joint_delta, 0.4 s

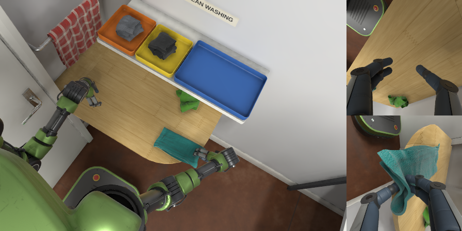R joints 31 22 57 6 -84 -124, 511 -366 14, -3 74 -67, -2 67 74, 4, tips 0 -11 142, 12 10 143, -12 10 144. L joints -2 -12 121 -19 -69 -133, 468 217 133, 17 -17 -97, 77 64 2, 50, tips 0 34 145, 12 -33 147, -12 -33 147. Torso joints 708. Base. Camera 135 -270 1284, 37 9 -93, 49 -86 11

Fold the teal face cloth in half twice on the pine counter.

R502501504503494498504t500499502i500503502m500503502 Lt500500500i500500500m500501500 B500500500
